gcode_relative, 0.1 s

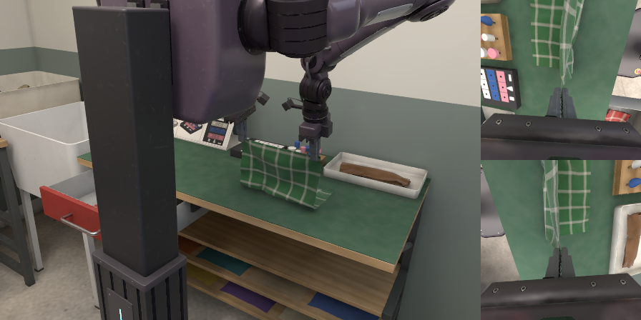R 447 -109 993, 22 1 -98, 97 4 22, 2. L 435 140 996, 21 1 -98, -98 -4 -21, 2. Base. Camera -527 -546 1404, 75 54 -38, 59 -81 2

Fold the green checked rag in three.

T1 G91 G1 X-9.6 Y-0.3 Z-8.9 A0.2 B-0.6 C0.0 S0.0
T2 G91 G1 X-9.6 Y-0.4 Z-8.7 A-0.1 B-0.9 C0.0 S0.0
